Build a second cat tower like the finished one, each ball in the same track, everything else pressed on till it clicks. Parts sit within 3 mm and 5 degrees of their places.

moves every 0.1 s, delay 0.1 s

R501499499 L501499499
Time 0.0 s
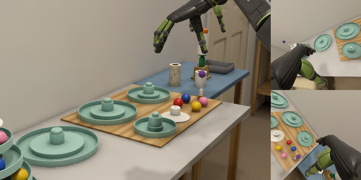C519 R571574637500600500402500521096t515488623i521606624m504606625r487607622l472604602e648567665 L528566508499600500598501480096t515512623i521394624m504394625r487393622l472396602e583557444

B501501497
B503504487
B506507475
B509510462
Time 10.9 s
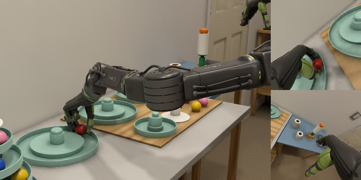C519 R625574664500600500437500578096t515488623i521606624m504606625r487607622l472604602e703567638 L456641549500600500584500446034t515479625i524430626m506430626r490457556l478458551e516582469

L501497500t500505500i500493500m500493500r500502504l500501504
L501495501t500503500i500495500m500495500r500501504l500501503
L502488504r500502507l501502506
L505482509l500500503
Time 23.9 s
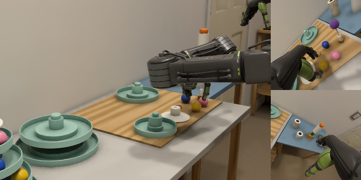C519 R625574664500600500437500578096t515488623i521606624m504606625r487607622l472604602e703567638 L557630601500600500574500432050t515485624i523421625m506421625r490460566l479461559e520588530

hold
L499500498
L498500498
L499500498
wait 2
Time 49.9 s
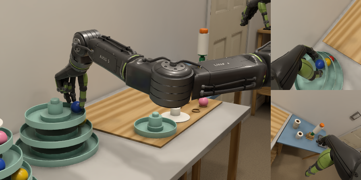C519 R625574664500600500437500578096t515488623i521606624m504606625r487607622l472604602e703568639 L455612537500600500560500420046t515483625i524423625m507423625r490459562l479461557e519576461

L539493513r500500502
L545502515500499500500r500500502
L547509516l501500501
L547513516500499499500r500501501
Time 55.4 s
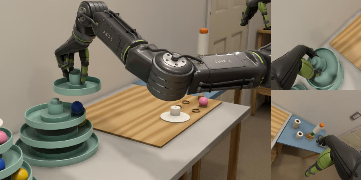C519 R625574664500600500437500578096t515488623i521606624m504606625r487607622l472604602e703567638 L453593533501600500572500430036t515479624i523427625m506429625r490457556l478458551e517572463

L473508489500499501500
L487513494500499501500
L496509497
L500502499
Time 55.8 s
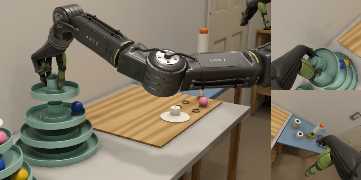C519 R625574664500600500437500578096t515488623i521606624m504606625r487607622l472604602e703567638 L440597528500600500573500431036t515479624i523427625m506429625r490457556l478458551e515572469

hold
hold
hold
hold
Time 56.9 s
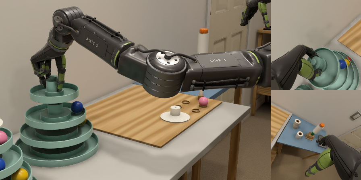C519 R625574664500600500437500578096t515488623i521606624m504606625r487607622l472604602e703567638 L440597528500600500573500432036t515479624i523428625m506429625r490457556l478458551e515572469

L502504500
L501506500
L501508499
L501509499
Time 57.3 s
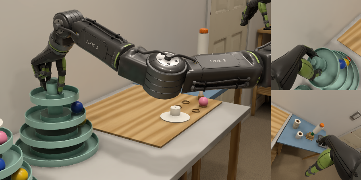C519 R625574664500600500437500578096t515488623i521606624m504606625r487607622l472604602e703567638 L440600528500600500573500432036t515479624i523428625m506429625r490457556l478458551e515573469

L501509500
L502511500
L502513500
L501518500
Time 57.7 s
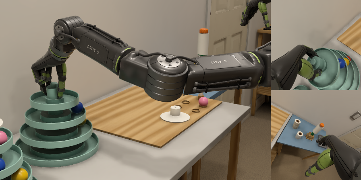C519 R625574664500600500437500578096t515488623i521606624m504606625r487607622l472604602e703567638 L440603528499600501573501432036t515479624i523428625m506429625r490457556l478458551e516574467

L501521500
L500521499
hold
hold
L500512500t502481496i499510499m500509498
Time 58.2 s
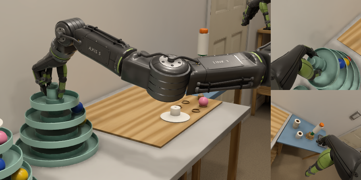C519 R626574664500600500437500578096t515488623i521606624m504606625r487607622l472604602e703567638 L440604528498600502573503432036t514478624i523427625m506428625r490457556l478458551e516575467

L500505500t500499500i500500501m500501500
L500501500t500502500i500498500m500498500
L501498500t500504500i500496500m500496500
L501496500t500510500i500490500m500490500r500501502l500501501
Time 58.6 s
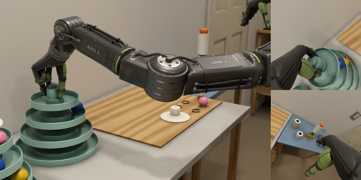C519 R625574664500600500437500578096t515488623i521606624m504606625r487607622l472604602e703567638 L440603528500600500573500432039t515481624i523426626m506427625r490457556l478458551e516574468

L502494500t500510500m500490500r500504504l501503503
L504489503t500506500i500496500m501494500r500501505l500501504
Re500501500 L508485508t501501500r500501503l500501503e499493502
L518487520r500500506l501501506
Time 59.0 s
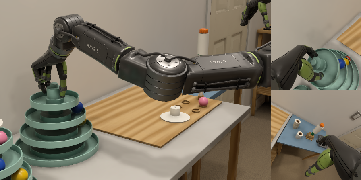C519 R625574664500600500437500578096t515488623i521606624m504606625r487607622l472604602e703567638 L440601529500600500573500432058t514490624i523417626m506417625r490459559l478460553e515574468

L527492531t501496500i501503499m500503500r500501506l501501505
L533499537t500490500i500503500m500504500r500501504
L536504539500501500500t500497500i500502500m500503500r500500502
L537507538t500488499i500506500m500506499r500500499l500500499
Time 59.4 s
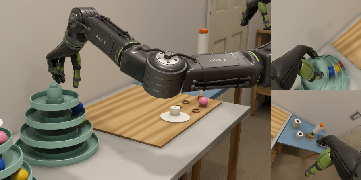C519 R625574664500600500437500578096t515488623i521606624m504606625r487607622l472604602e703567638 L450598541500600500573500432051t515486624i524420625m506420625r490460565l479461559e515573469

L537508537500501500500t500503500i500501500m500500501r500500501l500500501
L538509537m500499500
L539510536500501500500i500497500l500500501e496502513
L539510535m500499500e496501515
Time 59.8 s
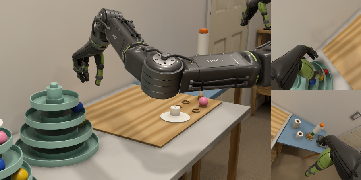C519 R625574664500600500437500578096t515488623i521606624m504606625r487607622l472604602e703567638 L467602558500600500572501431046t515483624i523422625m506422625r490460566l479461560e514575473

L540509533500501500500e496503518
L541511532e496504520
L541511532500502500500e496504522
L542511531e496503527
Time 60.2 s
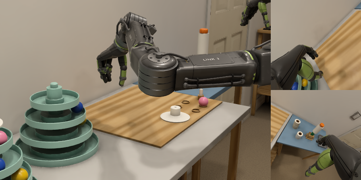C519 R625574664500600500437500578096t515488623i521606624m504606625r487607622l472604602e703567638 L485607573500600500571501430050t515486624i523420625m507421625r490460566l479461560e512576481

L543511529
L543510528500501500500
L543511527
L544512526500501500500
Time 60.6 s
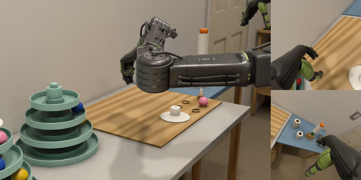C519 R625574664500600500437500578096t515488623i521606624m504606625r487607622l472604602e703568639 L503613587499600500569501428050t515486624i523420625m507421625r490460566l479461560e511578493

L545512525500502500500
L546512524
L546512522e507505537
L547512521500501500500e509504537
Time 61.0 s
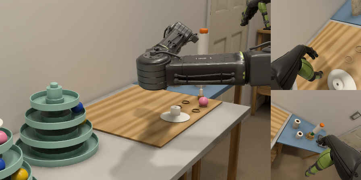C519 R625574664500600500437500578096t515488623i521606624m504606625r487607622l472604602e703568639 L524618598500600500568500427050t515486624i523420625m507421625r490460566l479461560e512581508

L547511521
L548512519500501500500
L548512518500501500500
L547511517
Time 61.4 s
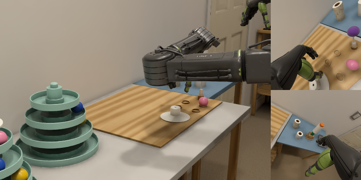C519 R625574664500600500437500578096t515488623i521606624m504606625r487607622l472604602e703567638 L545624607500600500567500426050t515486624i523420625m507421625r490460566l479461560e518584525

L544510515e520507534
L535508510500501500500e517504526
L524505506e513503518
L512502502e507502509
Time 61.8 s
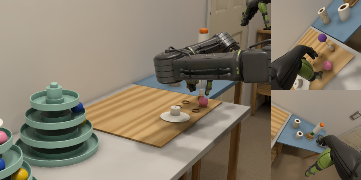C519 R626574664500600500437500578096t515488623i521606624m504606625r487607622l472604602e703567638 L564629614500600500566500425050t515486624i523420625m507421625r490460566l479461560e526587540

L504500500e502500503
hold
hold
hold
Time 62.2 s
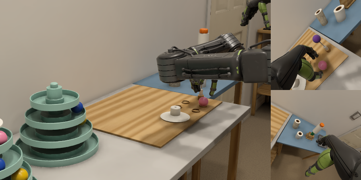C519 R625574664500600500437500578096t515488623i521606624m504606625r487607622l472604602e703567638 L567630615500600500566500425050t515486624i523420625m507421625r490460566l479461560e528587542

hold
L499499498
L498499498
hold
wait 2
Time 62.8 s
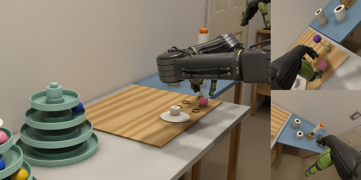C519 R625574664500600500437500578096t515488623i521606624m504606625r487607622l472604602e703567638 L567629615500600500566500425050t515486624i523420625m507421625r490460566l479461560e528587542

L500504499
L500509500
L500513500
L500515499t500494500i500505500m500505500
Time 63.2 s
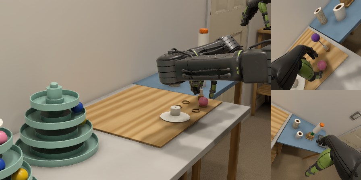C519 R625574664500600500437500578096t515488623i521606624m504606625r487607622l472604602e703567638 L567632615500600500566500425050t515486624i523420625m507421625r490460566l479461560e528589542

L501515499
L500513499i500505500m500505500
L500508499t500496500i500505500m500505500
L500504498t500497500i500505500m500505500
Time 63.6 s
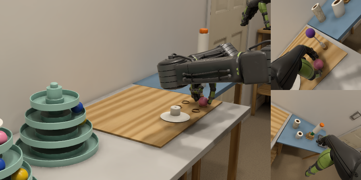C519 R625574664500600500437500578096t515488623i521606624m504606625r487607622l472604602e703567638 L567639615500600500566500425040t515480624i523426625m506426625r490460566l479461560e529592541

L500501499t500497500i500505500m500505500
L500500499t500496500i500505500m500505500
Lt499500500i500501500m500501500
L499498498t500494499i500502499m500502499r500500499l500500499
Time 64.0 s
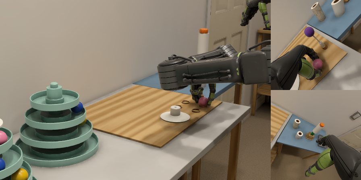C519 R625574664500600500437500578096t515488623i521606624m504606625r487607622l472604602e703567638 L567640615500600500566500425034t515479624i524430626m506431626r490460566l479461560e529593541

L495491495t501487498i499505499m500505498r500500497l501500497
L489483491t502484496i499507498m499507497
L477478483r500500497e483486480
L466477475500499500500t501484496i499509498m500509497r500500497l501500497e477485468
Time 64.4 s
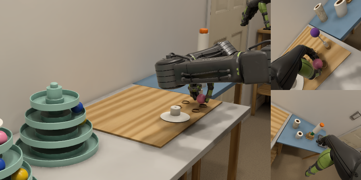C519 R625574664500600500437500578096t515488623i521606624m504606625r487607622l472604602e703567638 L563635613500600500566500425032t515477624i524430625m506431625r491460564l479461557e527591539

L460478471e477487461
L459480470500499499500m500508498r500500497e479488457
L459482470r499500497l500500498e482488455
L459483470500499500500e486490455
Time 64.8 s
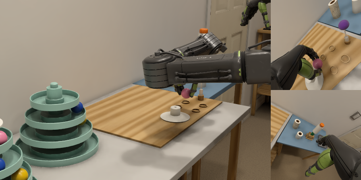C519 R625574664500600500437500578096t515488623i521606624m504606625r487607622l472604602e703567638 L545626601500600500567500426031t515477624i524430625m506431625r491460561l480461555e517585522

L458483470r500499497l500500498e489489454
L458483470500499500500
L458483470500498500500
L458484470r499499499l500499499
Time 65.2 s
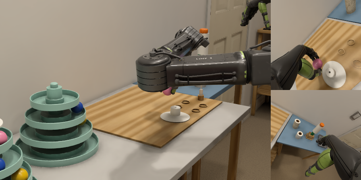C519 R625574664500600500437500578096t515488623i521606624m504606625r487607622l472604602e703568638 L527619588500600500568500427031t515477624i524430625m506431625r491459558l479461553e511581502

L458484470500499500500
L458484470500499500500
L458484470500498500500r500499499l500499499
L458485470e506492467
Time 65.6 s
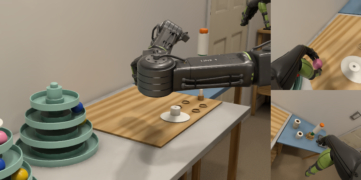C519 R625574664500600500437500578096t515488623i521606624m504606625r487607622l472604602e703568638 L508612575500600500570500428031t515477624i524430625m506431625r490459557l479460552e512578484

L458485470500499500500e506490471
L458485470500499500500
L458485470500499500500
L458484470500499500500
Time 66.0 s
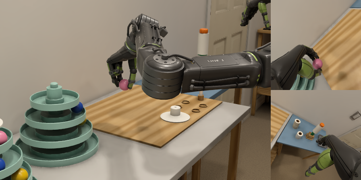C519 R625574664500600500437500578096t515488623i521606624m504606625r487607622l472604602e703568638 L488606562500600500571500429031t515477624i524430625m506431625r490458556l478459551e514575471

L458485470500499500500
L458486470
L458487470500499501500
L458488470500498501500
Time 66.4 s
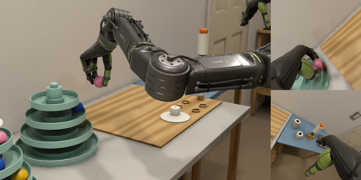C519 R625574664500600500437500578096t515488623i521606624m504606625r487607622l472604602e703568639 L469600549500600500572500431031t515477624i524430625m506431625r490458556l478459551e516574465

L460490471
L463493474
L473500481
L485506488
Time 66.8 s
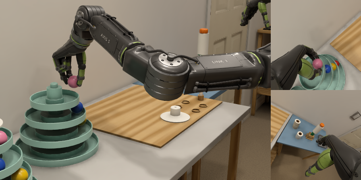C519 R625574664500600500437500578096t515488623i521606624m504606625r487607622l472604602e703568639 L451597537500600500573500432031t515477624i524430625m506431625r490458556l478459551e516573466

L494505495
L499501498501499500500
hold
hold
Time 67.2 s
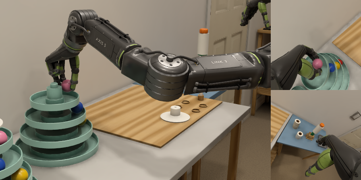C519 R625574664500600500437500578096t515488623i521606624m504606625r487607622l472604602e703568639 L448600535500600500573500432031t515477624i524430625m506431625r490458556l478459551e516574466

hold
hold
L502498500
hold
L502498500
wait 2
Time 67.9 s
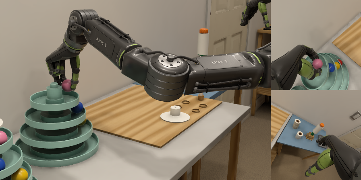C519 R625574664500600500437500578096t515488623i521606624m504606625r487607622l472604602e703568639 L449599536500600500574500432031t515477624i524430625m506431625r490458556l478459551e516574466

L502501501
L503504501e501499499
L503507501e501499497
L502508500t500488498i499507499m500506498r500499500l500499500e500500497
L501508500t500496500i500502500m500502500l500499500e501501498
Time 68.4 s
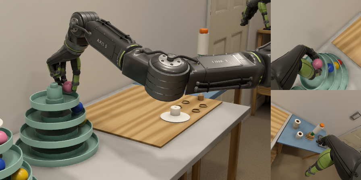C519 R625574664500600500437500578096t515488623i521606624m504606625r487607622l472604602e703567638 L449601536500600500574500432031t515477624i524430625m506431625r490458556l478459551e517573465

L501504500t500501500i500499500m500499500r500501500l500501500
Lt500503500i500496500m500497500r500501500l500501500
Lt500504500i500495500m500495500
Lt500505500i500494500m500492500r500500503l500500503
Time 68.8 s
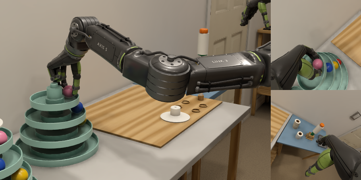C519 R625574664500600500437500578096t515488623i521606624m504606625r487607622l472604602e703567638 L449604536500600500574500432035t515479624i524429625m506430626r490459556l478459551e517574465

L502495500t500503500i500496500m500495500r500501503l501501503
L503487501r500501507l501502506
L507481503500501500500l501501505
L518483509
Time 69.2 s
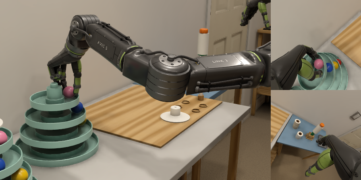C519 R625574664500600500437500578096t515488623i521606624m504606625r487607622l472604602e703567638 L450602536500600500574500432045t515483624i524423625m506423626r490460560l478460555e517573465

L530489516t500501500i500499500m500498500r500500502
L538498521499501500500r500500502l500500502
L543506524i500499500m500499500r500500502
L544512524500502500500
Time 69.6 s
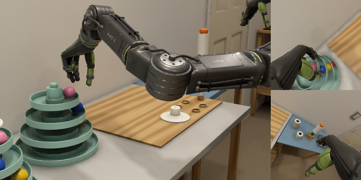C519 R625574664500600500437500578096t515488623i521606624m504606625r487607622l472604602e703567638 L461598543500600500572500431047t515484624i524423625m506422626r490460564l479461558e517573464

L543514524500502500500
L543515524
L543516524500502500500
L543517524e496502509
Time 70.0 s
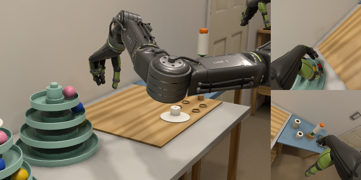C519 R625574664500600500437500578096t515488623i521606624m504606625r487607622l472604602e703567638 L480604554500600500571500430047t515484624i524422625m506422626r490460566l478461560e517574464

L543517524500502500500e495502512
L542517524500502500500e494504516
L542518523e493506521
L542518523500502500500
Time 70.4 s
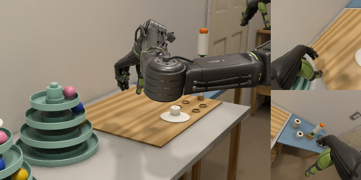C519 R625574664500600500437500578096t515488623i521606624m504606625r487607622l472604602e703567638 L499612564499600500569500427047t515484624i524422625m506422626r490460566l478461560e515576470

L542518524
L542518524
L541518523500501500500
L540518522500502500500
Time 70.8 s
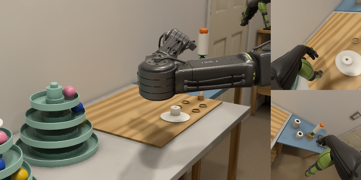C519 R625574664500600500437500578096t515488623i521606624m504606625r487607622l472604602e703568638 L518620575500600500567500426047t515484624i524422625m506422626r490460566l478461560e512580483

L538517521e499509537
L530513517500501500500
L521508511
L511504505
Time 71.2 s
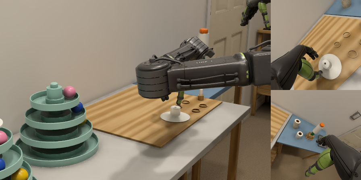C519 R625574664500600500437500578096t515488623i521606624m504606625r487607622l472604602e703567638 L534628584499600500566500425047t515484624i524422625m506422626r490460566l478461560e512584498

hold
hold
hold
hold
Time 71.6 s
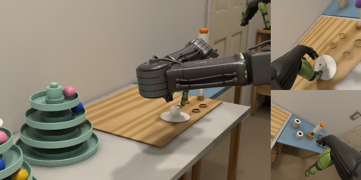C519 R625574664500600500437500578096t515488623i521606624m504606625r487607622l472604602e703567638 L537629586500600500566500425047t515484624i524422625m506422626r490460566l478461560e512585501

hold
L499499499
L499500498
hold
L500499499
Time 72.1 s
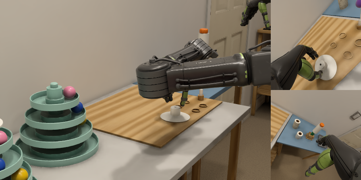C519 R625574664500600500437500578096t515488623i521606624m504606625r487607622l472604602e703568638 L536629585500600500566500425047t515484624i524422625m506422626r490460566l478461560e512585501

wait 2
L500503499
L500508500
L500512500
L500514500t500495500i500505500m500505500
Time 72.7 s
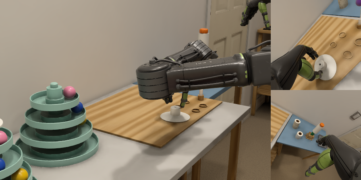C519 R625574664500600500437500578096t515488623i521606624m504606625r487607622l472604602e703567638 L536631586500600500566500425047t515484624i524422625m506422626r490460566l478461560e512586500

L501514499
L501512499t500495500i500505500m500505500
L500508499t500496500i500505500m500506500
L500504499t500496500i500505500m500505500
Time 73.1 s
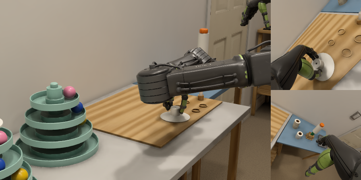C519 R625574664500600500437500578096t515488623i521606624m504606625r487607622l472604602e703568638 L536637586500600500566500425038t515480624i524427625m506426626r490460566l478461560e513589500

Lt500496500i500505500m500506500
Lt500496500i500503500m500506500
Lt501494499i500503499m500503499
Lt502481495i499509498m500508497r500500498l501500498
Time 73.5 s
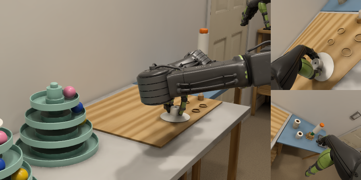C519 R625574664500600500437500578096t515488623i521606624m504606625r487607622l472604602e703567638 L536638586500600500566500425031t515478625i524431626m506432626r490460566l478461560e513590500

Lt503469489i498514496m500513494r500500497
L499498499t503466487i498516495m499515493l501500497
L495490496t503466488i497518495m499517493r500500497l501500497
L489480492t503467488i497518494r500500497
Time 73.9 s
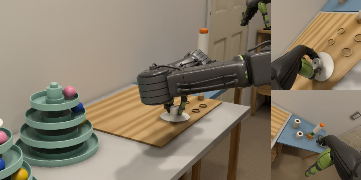C519 R625574664500600500437500578096t515488623i521606624m504606625r487607622l472604602e703568638 L536638586500600500565500424027t515475624i524432625m506432625r490460563l479461557e513590500

L478472485l500500498
L468468479500499499500r500500497l500500498
L462468476e500478463
L460469474500499500500r500499497l500499498
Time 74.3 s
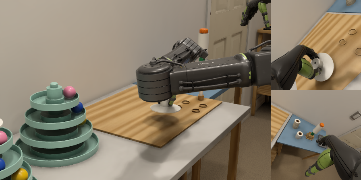C519 R625574664500600500437500578096t515488623i521606624m504606625r487607622l472604602e703568638 L525626579500600500566500425027t515475624i523432625m506433625r491460560l479461554e512584490

L460470474500499500500
L459471474500499500500
L459472474500498500500r499499499l500499498
L459472474
